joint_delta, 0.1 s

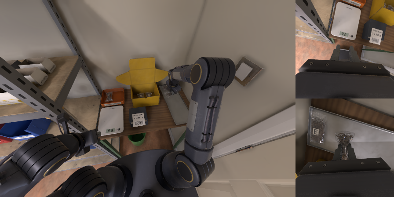R joints -16 36 -29 91 -17 43 69, 541 -312 942, 18 -17 -97, -91 -39 -10, 16. L joints -43 -37 1 140 -33 68 57, 241 189 1082, 48 -6 -87, 10 -99 12, 28. Torso joints 516. Base. Head -11 50. Camera 47 -14 1525, 62 -12 -77, -19 -98 0

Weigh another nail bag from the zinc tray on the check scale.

R446416496605450473468498 L500501499500499499500500 B500500500
